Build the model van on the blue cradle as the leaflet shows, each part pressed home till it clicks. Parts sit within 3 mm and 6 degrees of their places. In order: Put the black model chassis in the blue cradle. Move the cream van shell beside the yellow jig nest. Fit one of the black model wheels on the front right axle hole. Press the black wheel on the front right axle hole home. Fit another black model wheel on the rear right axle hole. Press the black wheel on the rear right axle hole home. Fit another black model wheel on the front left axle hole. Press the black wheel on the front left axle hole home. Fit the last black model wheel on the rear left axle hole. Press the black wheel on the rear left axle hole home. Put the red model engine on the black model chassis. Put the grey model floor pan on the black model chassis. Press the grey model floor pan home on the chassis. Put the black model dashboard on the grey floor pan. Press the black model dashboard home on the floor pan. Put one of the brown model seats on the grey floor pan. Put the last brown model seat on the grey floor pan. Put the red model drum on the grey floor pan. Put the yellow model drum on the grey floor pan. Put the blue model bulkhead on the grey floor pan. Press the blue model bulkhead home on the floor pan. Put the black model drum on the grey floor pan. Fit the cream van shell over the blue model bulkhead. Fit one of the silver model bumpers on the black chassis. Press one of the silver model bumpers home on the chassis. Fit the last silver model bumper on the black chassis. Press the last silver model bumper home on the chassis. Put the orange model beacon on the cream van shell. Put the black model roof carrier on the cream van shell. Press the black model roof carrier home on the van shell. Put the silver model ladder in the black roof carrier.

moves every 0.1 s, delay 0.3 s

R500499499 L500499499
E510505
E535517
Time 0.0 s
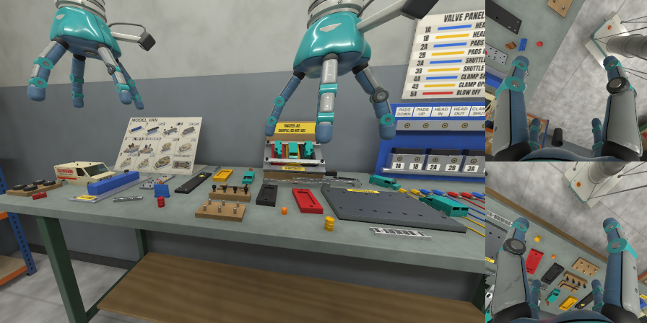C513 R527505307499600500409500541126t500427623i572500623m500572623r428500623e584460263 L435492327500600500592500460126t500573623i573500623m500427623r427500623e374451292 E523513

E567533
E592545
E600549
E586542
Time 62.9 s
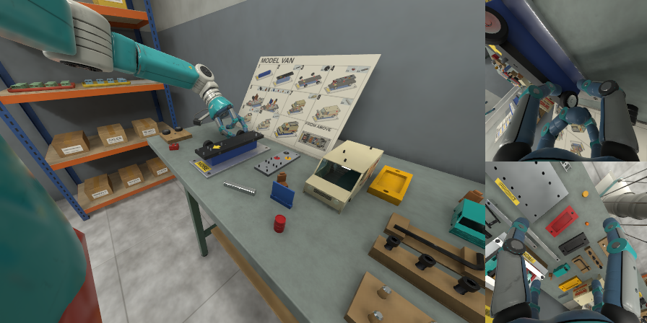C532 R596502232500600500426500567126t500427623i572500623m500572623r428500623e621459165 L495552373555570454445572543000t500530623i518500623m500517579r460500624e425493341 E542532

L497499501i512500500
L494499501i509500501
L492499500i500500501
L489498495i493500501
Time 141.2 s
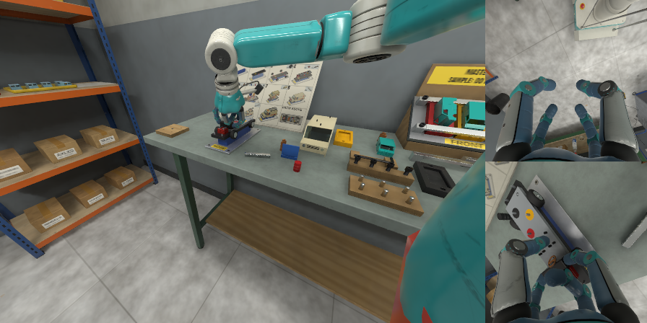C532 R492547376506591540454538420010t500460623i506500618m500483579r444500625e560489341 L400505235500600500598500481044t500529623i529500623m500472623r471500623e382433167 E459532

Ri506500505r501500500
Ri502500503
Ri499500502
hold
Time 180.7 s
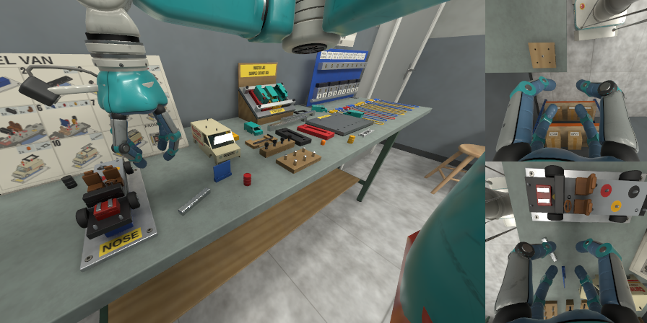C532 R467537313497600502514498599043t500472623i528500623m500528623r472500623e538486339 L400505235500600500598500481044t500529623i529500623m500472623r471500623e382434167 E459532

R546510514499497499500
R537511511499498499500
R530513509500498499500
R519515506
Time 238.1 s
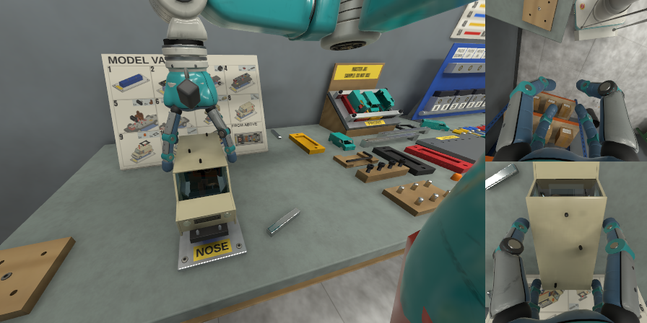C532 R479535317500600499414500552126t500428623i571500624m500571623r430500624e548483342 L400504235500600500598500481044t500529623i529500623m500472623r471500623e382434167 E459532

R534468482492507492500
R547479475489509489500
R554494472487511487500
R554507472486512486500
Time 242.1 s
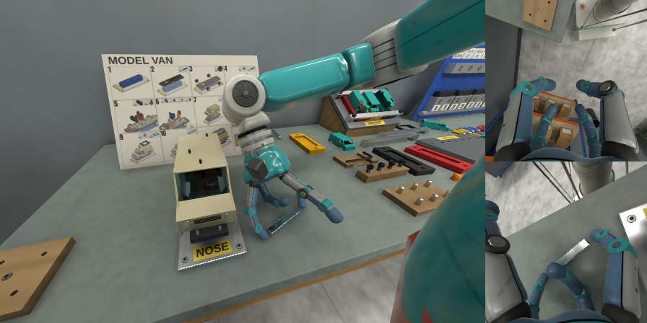C532 R518562296535582454451558565067t500402605i552500623m500482585r449500623e568500338 L400505235500600500598500481044t500529623i529500623m500472623r471500623e382434167 E459532

R501502500
hold
Rr502500501
R501500500
R501499500
Rr500500499
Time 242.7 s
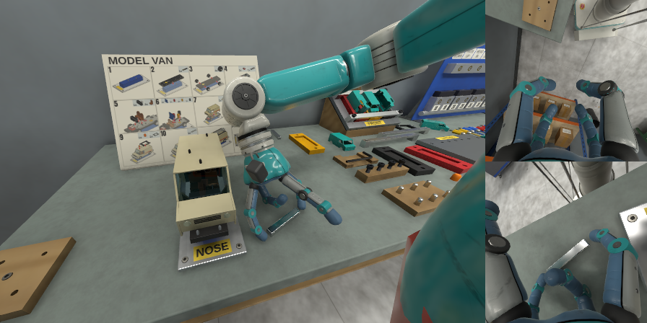C532 R518562296535582454451558565068t500402605i552500623m500483579r449500623e568500338 L400505235500600500598500481044t500529623i529500623m500472623r471500623e382434167 E459532

R501499499i499500500
hold
Rr499500500
Ri501500500r510500501
Rr514500502
Rr508500504
Ri483500500r497500500
Ri488500503
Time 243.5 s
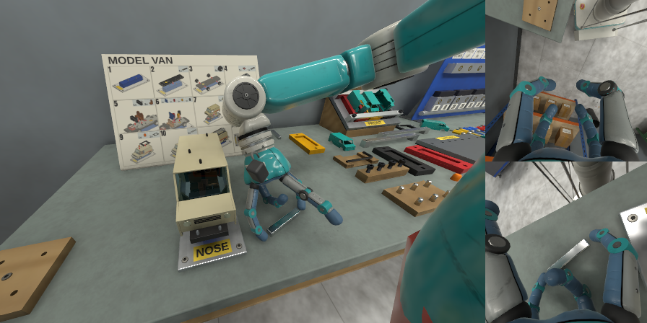C532 R518562296535582454451557565068t500402605i552500623m500483579r455500624e568500338 L400505235500600500598500481044t500529623i529500623m500472623r471500623e382434167 E459532

Ri486500501
Ri481500497r515500499
Ri493500498r510500503
R501500500i486500498r517500499
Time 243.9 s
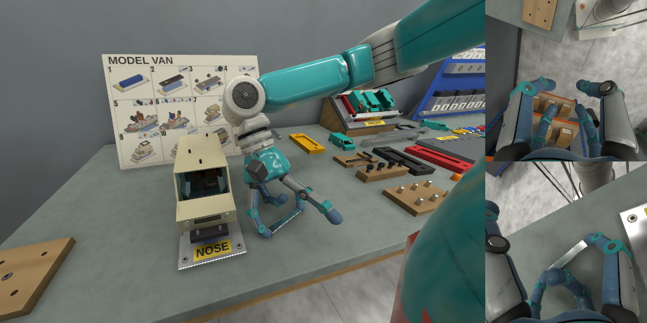C532 R518561296534582454450557565068t500402605i543500625m500483579r452500624e568500338 L400505235500600500598500481044t500529623i529500623m500472623r471500623e382434167 E459532

Ri492500503r520500497
Ri491500503
Ri490500502r517500497
Ri487500500
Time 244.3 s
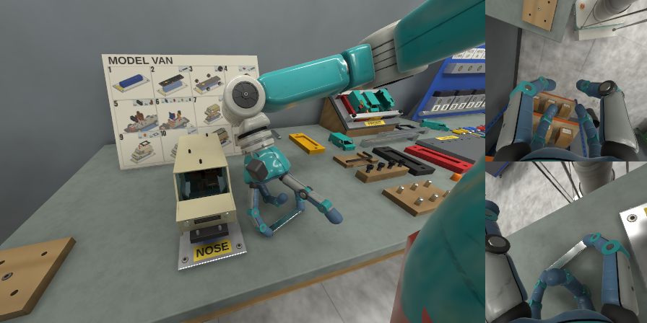C532 R518561296535582454451557565068t500402605i541500625m500483579r455500625e568500338 L400505235500600500598500481044t500529623i529500623m500472623r471500623e382434167 E459532

Ri486500499r515500498
R501499499
R501488499501501499500i486500499
R500474499
R498460500501502500500
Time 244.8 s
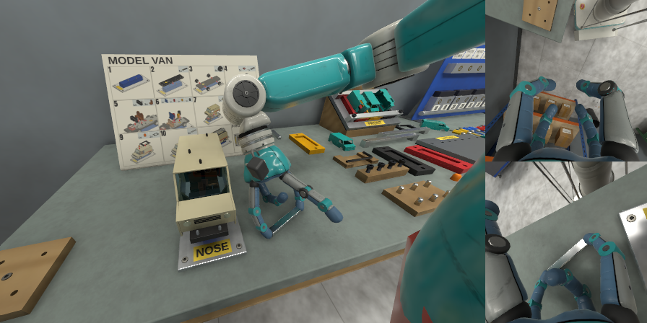C532 R518561297534582454450558565068t500402605i543500627m500483579r456500625e568499338 L400505235500600500598500481044t500529623i529500623m500472623r471500623e382434167 E459532

R498452501500503500500r515500498
R496444504500504500500r516500498
R492438506500506500500
R487437511500507500500
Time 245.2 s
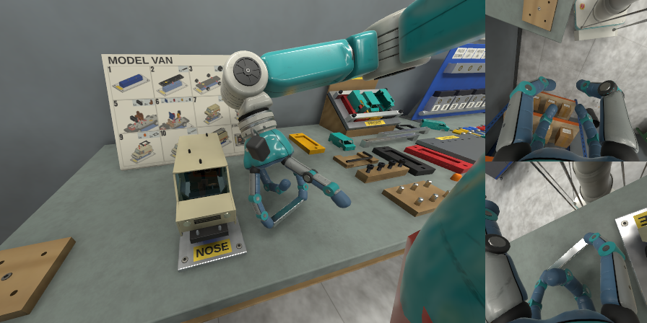C532 R517548297533582454452557567068t500402605i543500628m500483579r457500625e569492340 L400505235500600500598500481044t500529623i529500623m500472623r471500623e382434167 E459532

R482440516500507500500
R473449524500507500500
R465459531499508500500e475479503
R458474537499508500500e469479502
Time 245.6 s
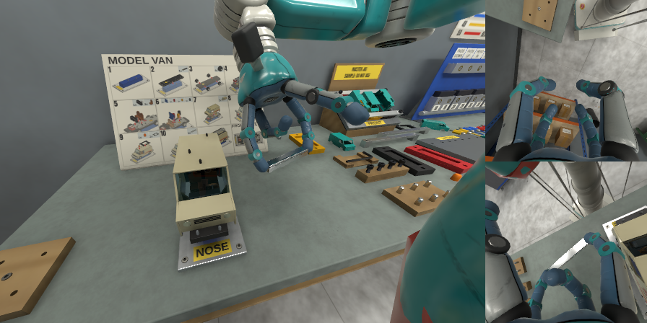C532 R513523301529582451458557571068t500402605i544500628m500483579r457500625e568478342 L400505235500600500598500481044t500529623i529500623m500472623r471500623e382434167 E459532

R454490540500508500500e463482500
R454505540500508500500e459491498
R456519539500508500500e460504495
R464534533500507500500
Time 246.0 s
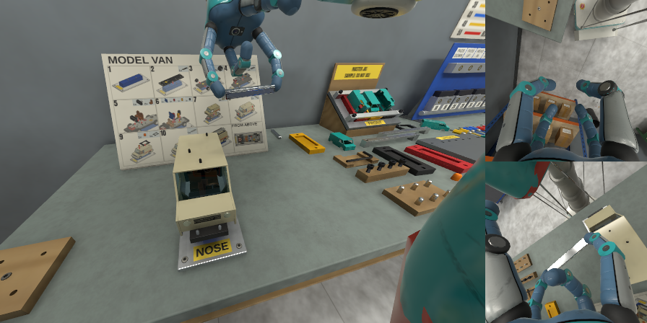C532 R497508316523582447467557575068t500402605i544500628m500483579r457500625e554469343 L400504235500600500598500481044t500529623i529500623m500472623r471500623e382433167 E459532

R473545525500506500500
R483549516500505500500
R490547509501504501500
R496541504501503501500
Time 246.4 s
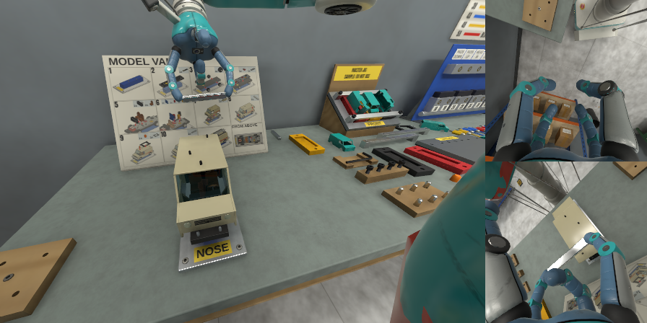C532 R479519331517581444476559577068t500402605i544500628m500483579r457500625e538475341 L400505235500600500598500481044t500529623i529500623m500472623r471500623e382434167 E459532

R499535501
R500528500
R500521500
R501511499
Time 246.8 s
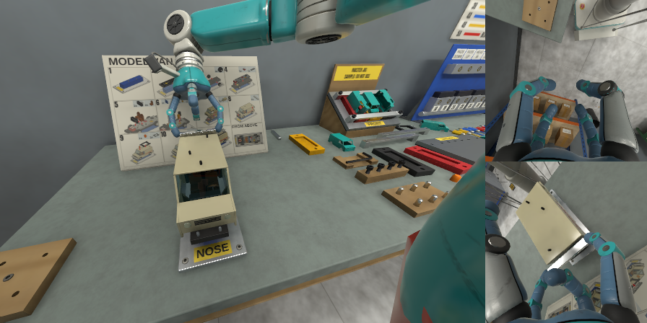C532 R475538335514581443480559579068t500402605i544500628m500483579r457500625e534485338 L400505235500600500598500481044t500529623i529500623m500472623r471500623e382434167 E459532

hold
hold
R500499500
R500499500
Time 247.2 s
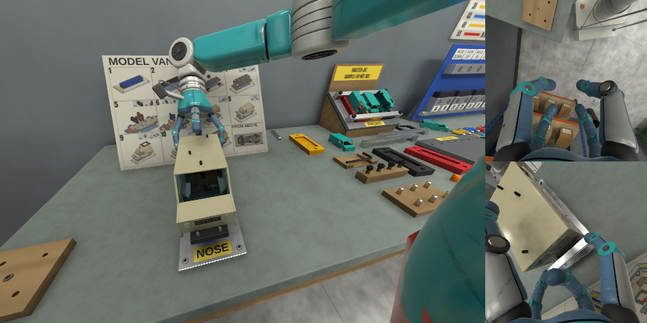C532 R475546335514581443480558579068t500402605i544500628m500483579r457500625e533488337 L400505235500600500598500481044t500529623i529500623m500472623r471500623e382434167 E459532

hold
R501498499
R502499497
R503499496501499500500
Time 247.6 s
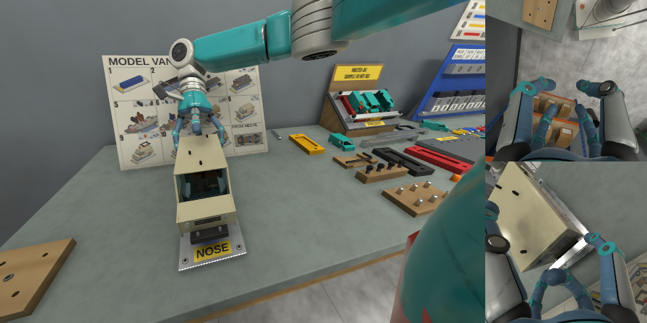C532 R475546335514581443480558579068t500402605i544500628m500483579r457500625e533488337 L400505235500600500598500481044t500529623i529500623m500472623r471500623e382434167 E459532

R502500497
R501501498
hold
hold
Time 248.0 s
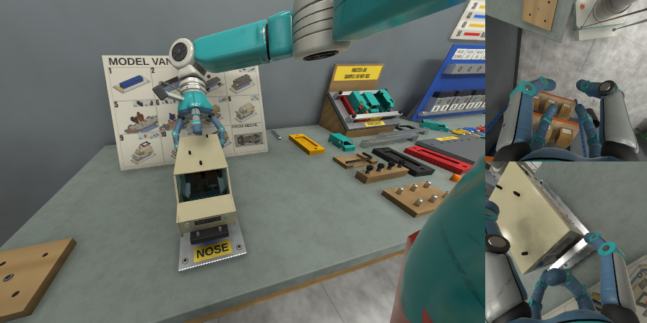C532 R475546334514582444479558579068t500402605i544500628m500483579r457500625e534488338 L400505235500600500598500481044t500529623i529500623m500472623r471500623e382434167 E459532

hold
hold
R500498499
R500499499
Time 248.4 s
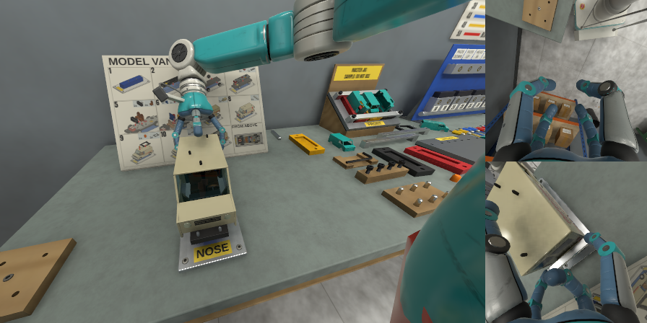C532 R475547334514582444479558579068t500402605i544500628m500483579r457500625e534488338 L400505235500600500598500481044t500529623i529500623m500472623r471500623e382434167 E459532

hold
R501501500
R501502500
R501502499
R500502499
R500502499e498498501
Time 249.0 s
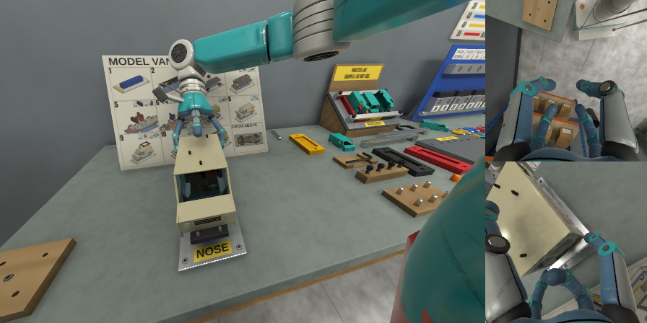C532 R475548334514582444479558579068t500402605i544500628m500483579r457500625e533489337 L400505235500600500598500481044t500529623i529500623m500472623r471500623e382434167 E459532

R501502499
hold
hold
hold
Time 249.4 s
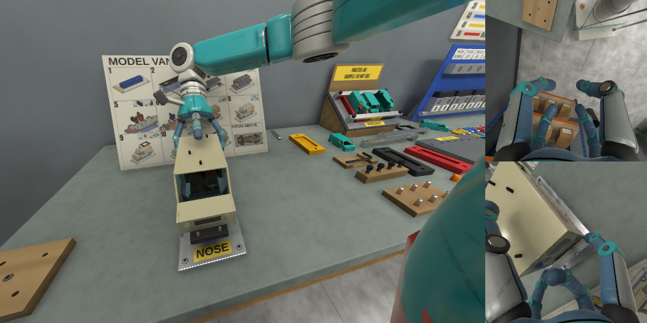C532 R475548334515582444480558579068t500402605i544500628m500483579r457500625e533488338 L400505235500600500598500481044t500529623i529500623m500472623r471500623e382434167 E459532

Ri510500500r492500500
Ri517500498r480500498
Ri521500497r479500498
Ri511500497r486500498
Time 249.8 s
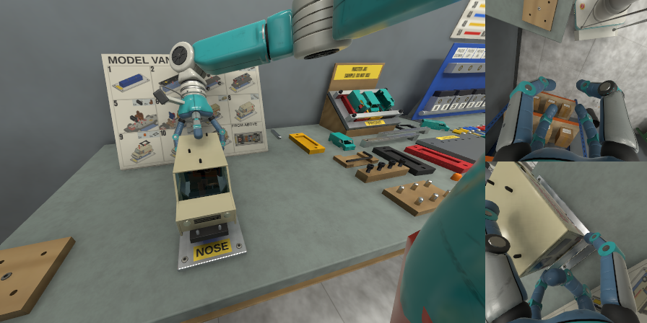C532 R475548334515582444480558579068t500402605i544500628m500483579r457500625e533488338 L400504235500600500598500481044t500529623i529500623m500472623r471500623e382434167 E459532

Ri500500498r500500499
Ri498500499r506500500
Ri497500499
Ri497500499r504500501
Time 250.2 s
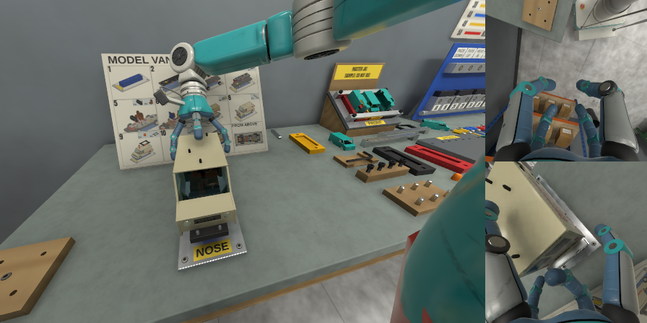C532 R475548334515582444480558579068t500402605i562500625m500483579r438500623e533488338 L400504235500600500598500481044t500529623i529500623m500472623r471500623e382434167 E459532

Ri497500499r502500500
Ri499500499
hold
hold
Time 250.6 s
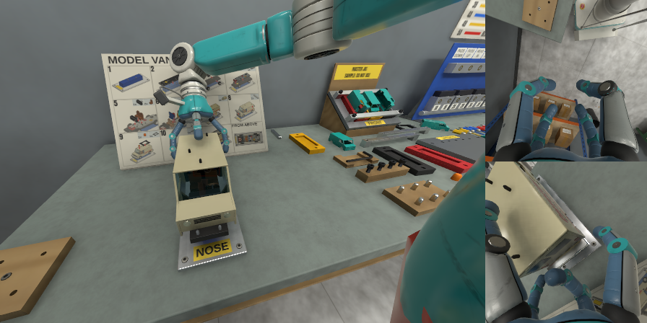C532 R475548334514582444479558579068t500402605i556500624m500483579r445500623e533488338 L400504235500600500598500481044t500529623i529500623m500472623r471500623e382434167 E459532

R500495500
R501492500
R502491500
R506492501
R519495504
R530498507
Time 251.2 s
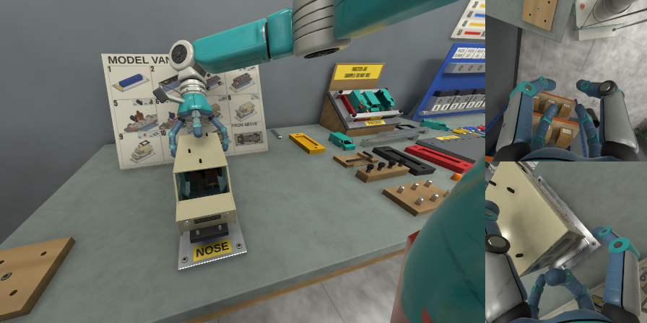C532 R476547334515582444479558579068t500402605i556500623m500483579r445500623e534487338 L400504235500600500598500481044t500529623i529500623m500472623r471500623e382434167 E459532

R530499507
R523500505
R512503502
R504507500500500499500
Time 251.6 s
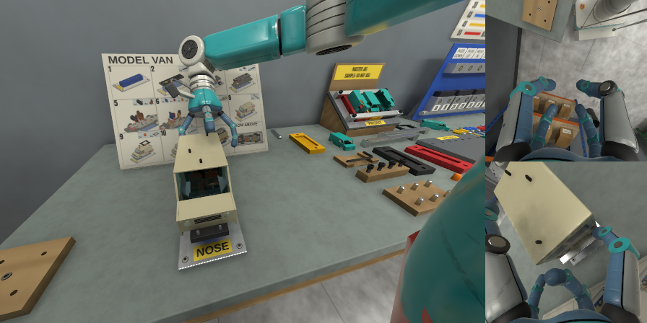C532 R484545336514582444479557579068t500402605i556500623m500483579r445500623e544486341 L400504235500600500598500481044t500529623i529500623m500472623r471500623e382434167 E459532

R501508500
R501510500
R501512500
R501513500
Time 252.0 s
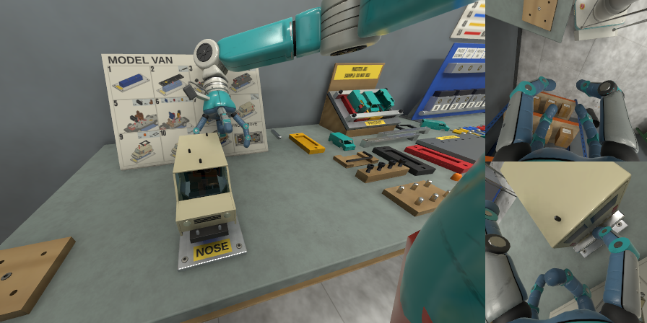C532 R489547337514582444479558579068t500402605i556500623m500483579r445500623e546486341 L400504235500600500598500481044t500529623i529500623m500472623r471500623e382434167 E459532

hold
R502510500i501500503
R502502500i499500503
R501494499i497500503
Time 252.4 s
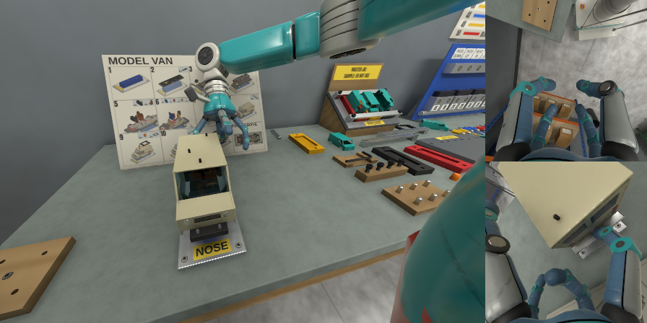C532 R488548338512581443477558578068t500402605i556500622m500483579r445500623e546488341 L400504235500600500598500481044t500529623i529500623m500472623r471500623e382434167 E459532

R500491499i498500503
R500490499i498500501
R501493499i501500499
Ri501500498
